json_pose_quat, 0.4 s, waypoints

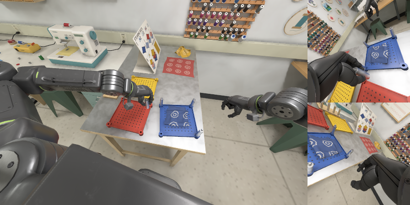R 488 -193 152, 0 0 -100, 80 60 0, 17, tips 12 18 104, 12 60 105, 6 36 62, -8 34 55, -18 33 50. L 406 162 161, 7 -5 -100, -80 60 -9, 11, tips 13 -25 104, 20 -49 106, 5 -48 105, -8 -36 47, -19 -35 43. Base. Head 20 52. Camera 123 26 564, 58 21 -79, 34 -94 0
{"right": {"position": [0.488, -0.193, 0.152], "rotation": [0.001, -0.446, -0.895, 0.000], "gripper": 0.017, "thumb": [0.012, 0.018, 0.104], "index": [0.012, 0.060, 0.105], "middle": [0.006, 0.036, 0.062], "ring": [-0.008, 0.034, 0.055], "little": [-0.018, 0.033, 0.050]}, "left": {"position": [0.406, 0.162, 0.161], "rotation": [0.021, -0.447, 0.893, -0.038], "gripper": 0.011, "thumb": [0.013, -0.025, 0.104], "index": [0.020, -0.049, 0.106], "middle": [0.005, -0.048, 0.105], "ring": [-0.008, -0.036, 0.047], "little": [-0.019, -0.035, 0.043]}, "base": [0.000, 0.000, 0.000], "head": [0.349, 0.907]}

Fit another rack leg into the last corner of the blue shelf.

{"right": {"thumb": [0.013, 0.018, 0.104], "middle": [0.005, 0.036, 0.062], "little": [-0.018, 0.032, 0.049]}, "left": {"position": [0.385, 0.128, 0.156], "rotation": [0.015, -0.412, 0.910, -0.038], "gripper": 0.000, "thumb": [0.013, -0.035, 0.102], "index": [0.019, -0.043, 0.104], "middle": [0.005, -0.045, 0.103], "ring": [-0.008, -0.037, 0.047], "little": [-0.018, -0.035, 0.043]}, "head": [0.347, 0.907]}
